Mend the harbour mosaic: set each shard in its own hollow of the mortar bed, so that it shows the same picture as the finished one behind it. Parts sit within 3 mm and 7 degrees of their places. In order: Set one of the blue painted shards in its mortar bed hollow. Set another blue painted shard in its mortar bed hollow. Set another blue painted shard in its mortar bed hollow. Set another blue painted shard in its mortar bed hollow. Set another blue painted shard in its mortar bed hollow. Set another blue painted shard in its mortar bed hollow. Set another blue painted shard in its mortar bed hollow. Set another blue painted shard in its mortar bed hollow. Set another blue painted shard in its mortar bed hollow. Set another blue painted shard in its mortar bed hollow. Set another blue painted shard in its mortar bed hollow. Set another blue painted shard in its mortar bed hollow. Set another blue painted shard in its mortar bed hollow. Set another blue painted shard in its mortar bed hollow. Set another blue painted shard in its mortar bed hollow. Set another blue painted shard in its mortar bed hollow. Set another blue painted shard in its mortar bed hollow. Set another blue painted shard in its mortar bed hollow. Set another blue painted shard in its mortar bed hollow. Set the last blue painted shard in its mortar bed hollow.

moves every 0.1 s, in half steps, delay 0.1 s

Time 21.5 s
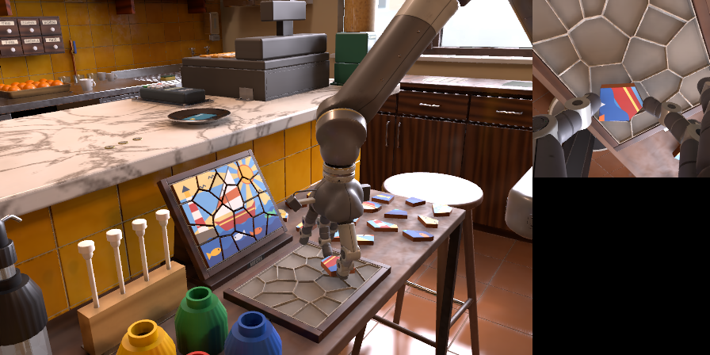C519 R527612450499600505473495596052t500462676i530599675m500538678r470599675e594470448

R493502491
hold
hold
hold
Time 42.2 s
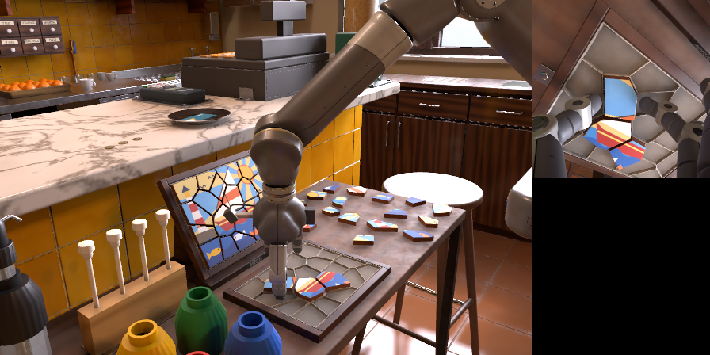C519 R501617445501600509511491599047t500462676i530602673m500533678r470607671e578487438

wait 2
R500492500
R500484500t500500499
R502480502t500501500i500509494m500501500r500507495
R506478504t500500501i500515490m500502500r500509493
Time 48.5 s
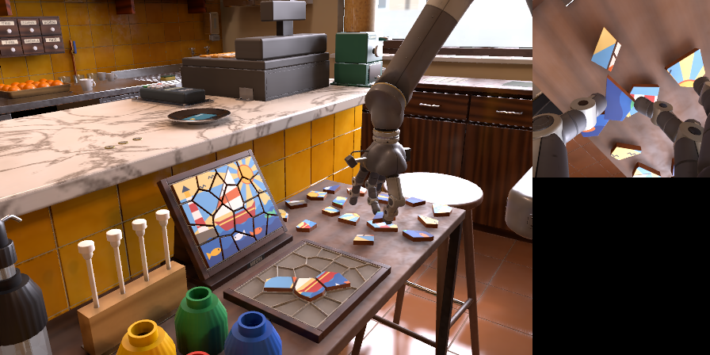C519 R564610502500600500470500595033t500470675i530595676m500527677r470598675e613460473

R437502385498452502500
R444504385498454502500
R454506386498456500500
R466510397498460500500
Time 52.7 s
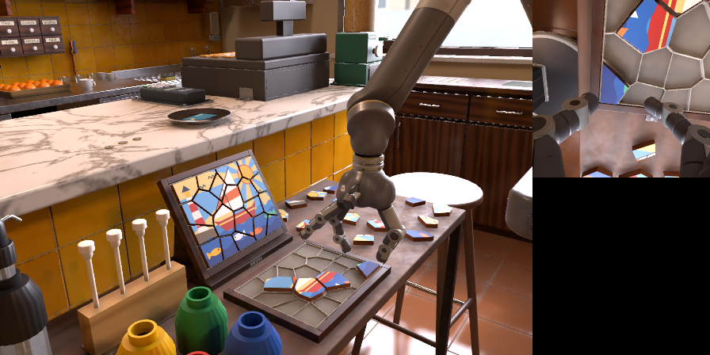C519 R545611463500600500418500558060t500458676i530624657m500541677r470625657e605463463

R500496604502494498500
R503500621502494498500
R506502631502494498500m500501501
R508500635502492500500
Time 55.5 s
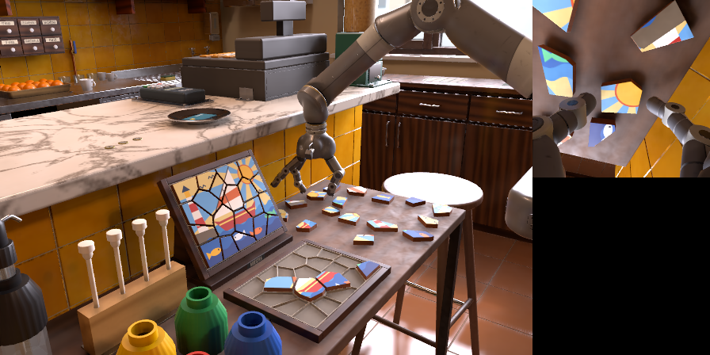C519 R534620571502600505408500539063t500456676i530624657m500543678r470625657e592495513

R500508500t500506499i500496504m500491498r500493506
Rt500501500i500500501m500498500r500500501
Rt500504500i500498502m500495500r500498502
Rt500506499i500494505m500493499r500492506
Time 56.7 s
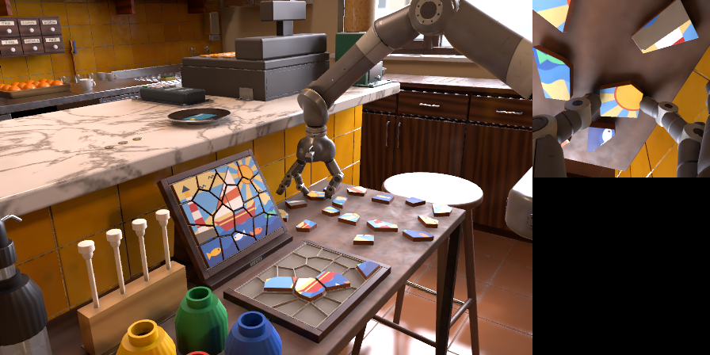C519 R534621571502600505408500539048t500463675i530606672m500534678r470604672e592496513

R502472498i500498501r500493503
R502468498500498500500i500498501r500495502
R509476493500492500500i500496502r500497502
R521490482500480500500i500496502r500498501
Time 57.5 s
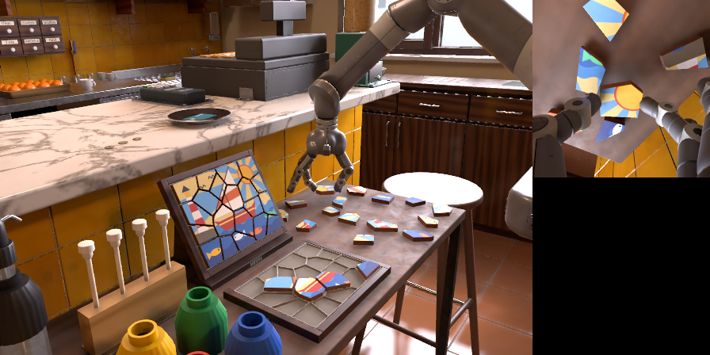C519 R541614563500600506401499513047t500463675i530598675m500534678r470594676e601484509

R527480380500434500500i500498501
R506490370498434500500
R488500369498434500500
R472502371498436500500
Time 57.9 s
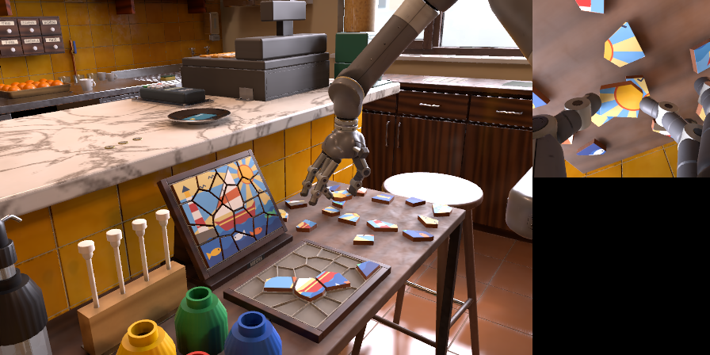C519 R546610537496600505407498463047t500463675i530596676m500534678r470594676e610471499

R458500372496444500500
R447500378496456500500
R439504383498472502500
R432506389498488502500
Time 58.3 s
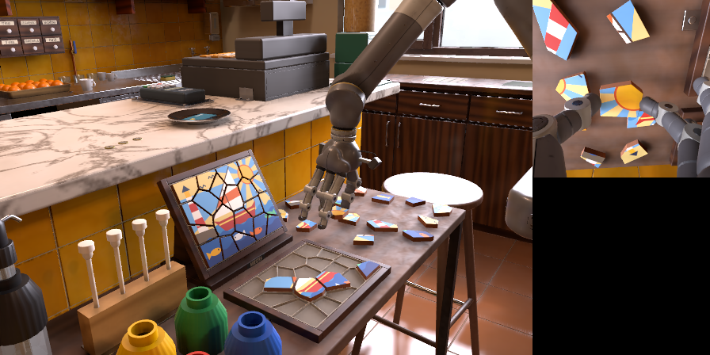C519 R536610506494600501433497426047t500463675i530595676m500534678r470594676e606470491

R433506399498496502500
R442508415
R453506436498500502500
R465506455
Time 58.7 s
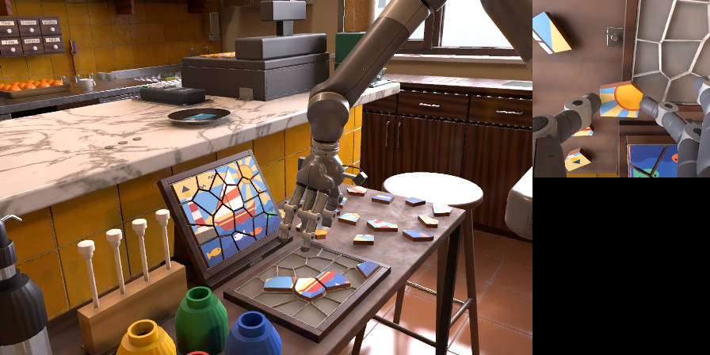C519 R523612488493600501435496424047t500463675i530595676m500534678r470594676e598473486

R478506472
R491504487
R498502496
hold
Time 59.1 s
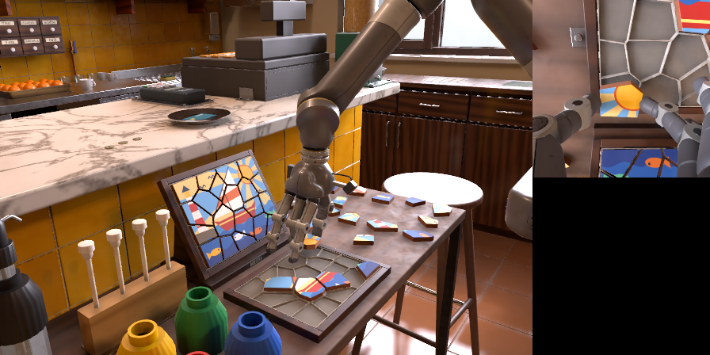C519 R518613481493600500435495424047t500463675i530595676m500534678r470594676e593475483

hold
hold
R502504500500498500500
R502508500
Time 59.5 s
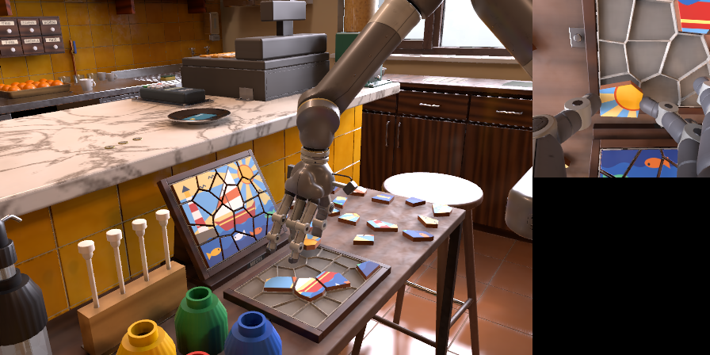C519 R518614481493600500436495423047t500463675i530595676m500534678r470594676e593475483

R502510500
R502508500
R500506500
R500504500
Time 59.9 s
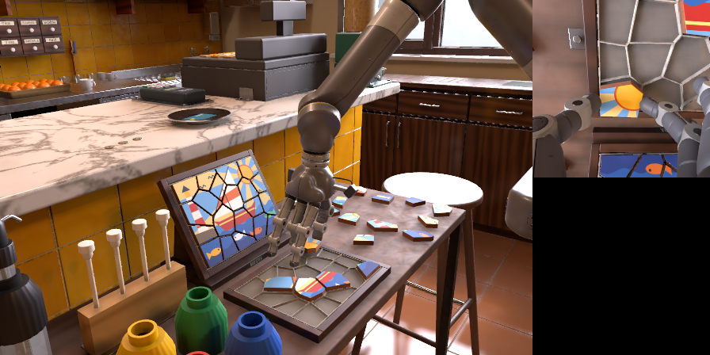C519 R518615481493600500436495423047t500463675i530595676m500534678r470594676e593476484

R500504500t500504500m500494499
Rt500501500m500498500
Rt500499500m500501500
Rt500498500m500502500
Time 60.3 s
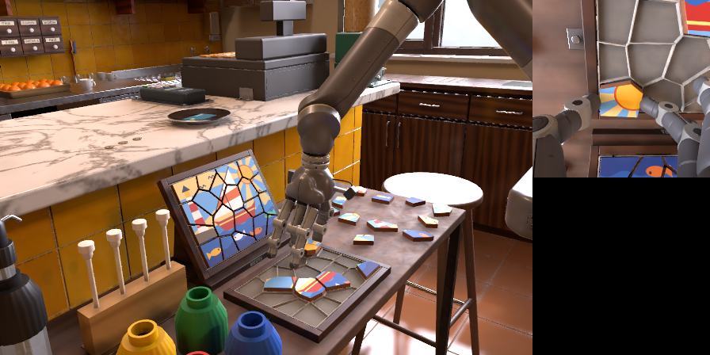C519 R518616480493600500436495423049t500462676i530595676m500534678r470594676e592476484

Rt500497500m500503500
Rt500497500i500510495m500505500r500510495
Rt500497500i500517491r500519489
Ri500521487m500503500r500520488
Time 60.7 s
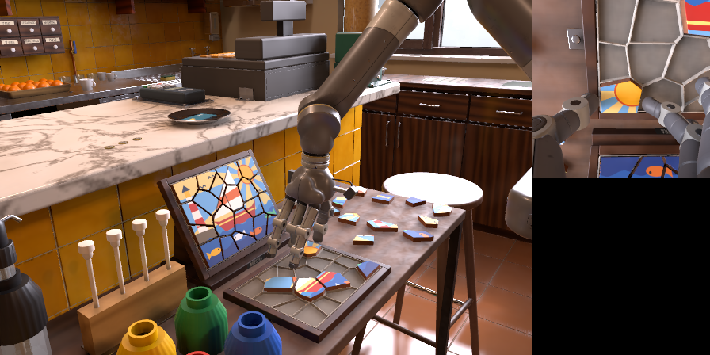C519 R518616481493600500436495423055t500460676i530600674m500538678r470599674e592476484

Ri500518487r500519487
Rr500513491
Ri500508493r500508494
Ri500505496r500504497
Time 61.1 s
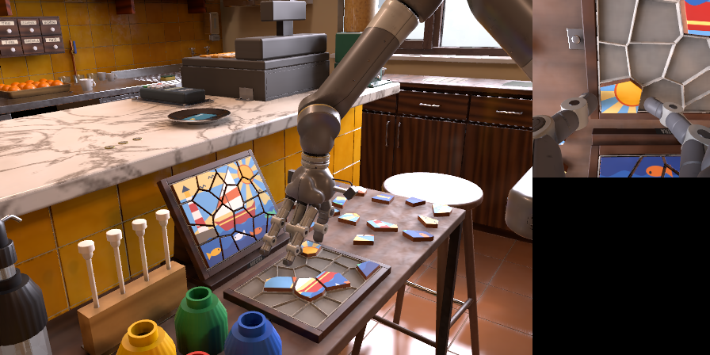C519 R518616481493600500436495423058t500458676i530621660m500540678r470623658e592476484

hold
Rr500502498
R500494500
R500486500
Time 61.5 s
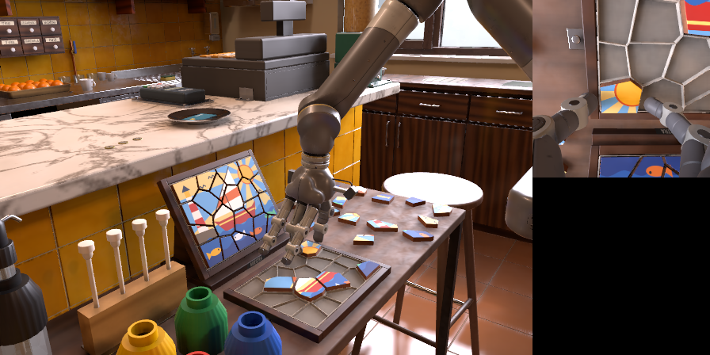C519 R518616481493600500436495423058t500458676i530625657m500540678r470623658e592476484

R502482502r500503497
R506482504500496500500
R517482511500490500500
R532484525500484498500
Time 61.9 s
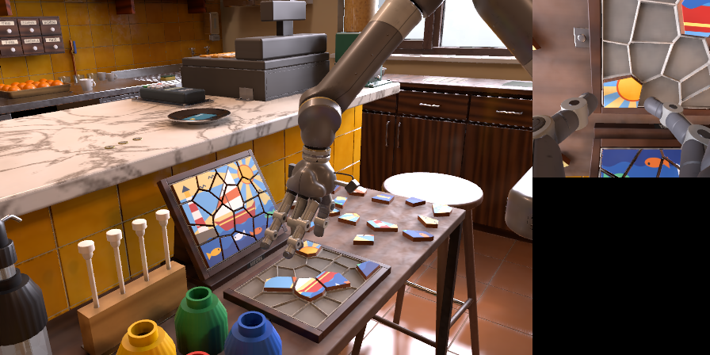C519 R519612481493600500438495422058t500458676i530625657m500540678r470622659e594474484

R553488540500476498500
R572494552500468496500
R587498565500460496500
R599502572500454496500
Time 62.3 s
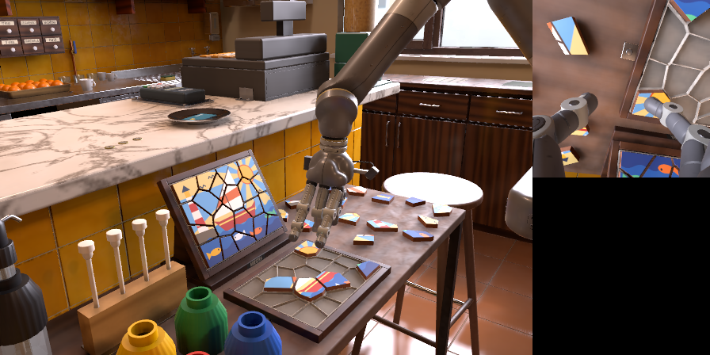C519 R532610490494600499455496411058t500458676i530625657m500540678r470622659e603470488

R605506576502452494500
R601510574502452494500
R591514565502458496500
R578516556502464496500
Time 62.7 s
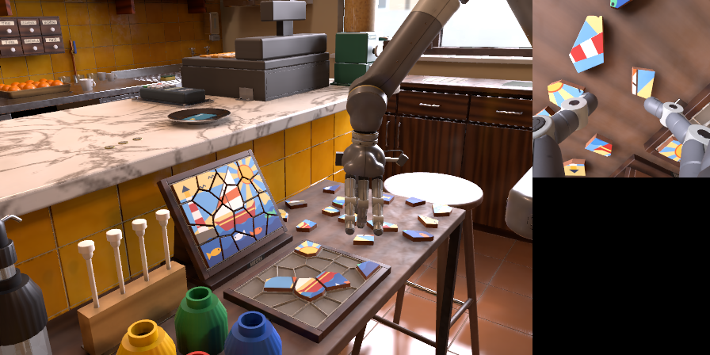C519 R557612508498600498494498400058t500458676i530624657m500540678r470622659e619466497

R559514543502472496500
R540514529502480498500
R521510516502490498500
R510506505
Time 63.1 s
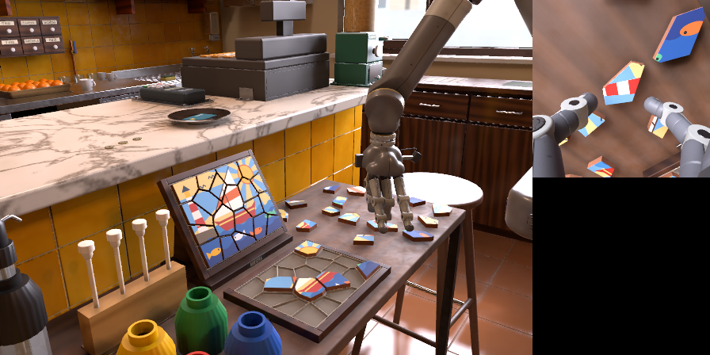C519 R566615515499600499510499400058t500458676i530624657m500540678r470622659e624466500

R502504502
hold
R500500500
hold
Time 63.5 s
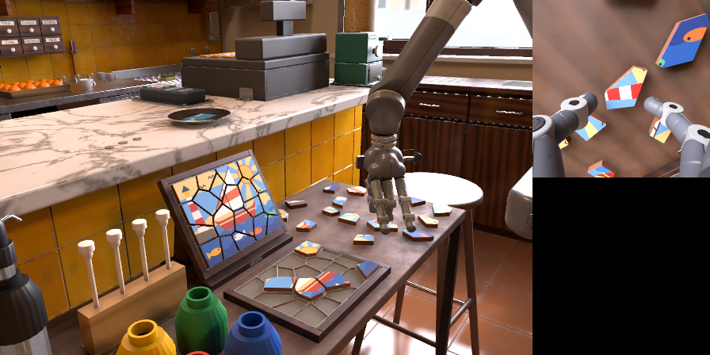C519 R567616515500600500510500400058t500458676i530624657m500540678r470622659e623466501

hold
R500504500500498500500
R500510500
R500514500500498500500
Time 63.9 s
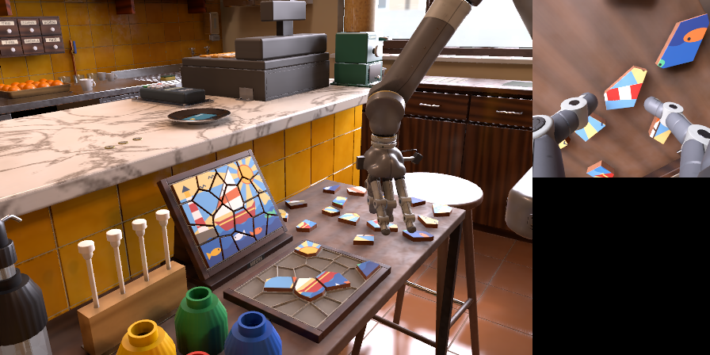C519 R567616515500600500511500401058t500458676i530624657m500540678r470622659e623467501

R500518500500498500500
R500518500
R500516500t500504500m500496500r500502498
R500512500t500503500
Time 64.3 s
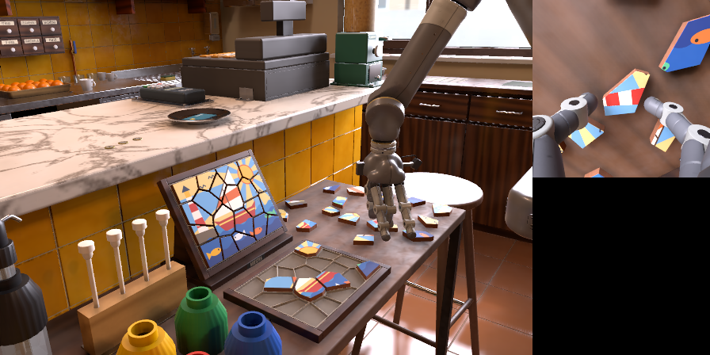C519 R567620515500600500512500401058t500458676i530624657m500540678r470622659e621469503

R500508500m500497500
Rt500502500m500497500
Rt500505499i500497503m500492499r500500499
Rt500507499i500492507m500490498r500495504
Rt500507499i500491507m500491498r500493506
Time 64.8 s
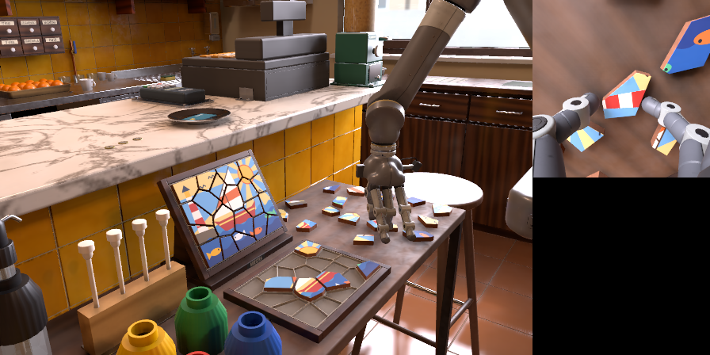C519 R567621515500600500511500401048t500462675i530623658m500533677r470619662e620469503

Rt500507499i500491507m500493499r500494505
Rt500507499i500492506r500495503
Ri500492505r500496503
R500502498t500507499i500492505m500493499r500498501
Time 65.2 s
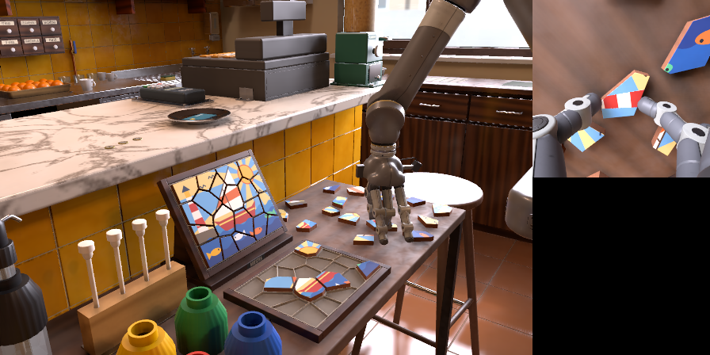C519 R567621515500600500511500401044t500463675i530613666m500531677r470611668e620469503

R500496498i500493504r500501499
R500484498t500507499i500492504
R498472498i500493504m500491498r500497502
R498466498500498500500i500494503r500495503
